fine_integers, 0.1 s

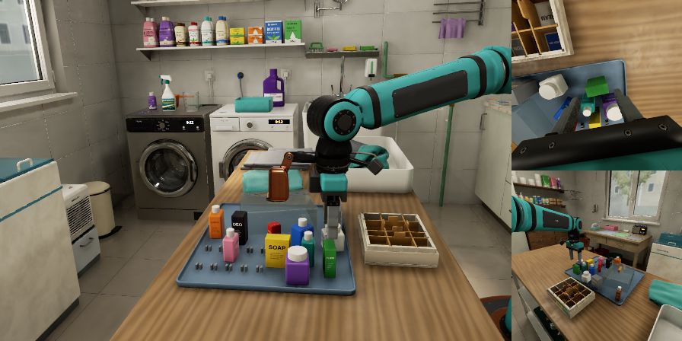R 623 371 935, 0 0 -100, -22 98 0, 62. Base. Camera 541 1150 1293, 28 -91 -29, -96 -29 -3
62295,37119,93464,-3416,31208,-14,6234,0,0,0

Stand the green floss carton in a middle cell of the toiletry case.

62303,37117,93102,-3410,31211,-18,6234,17,21,-1
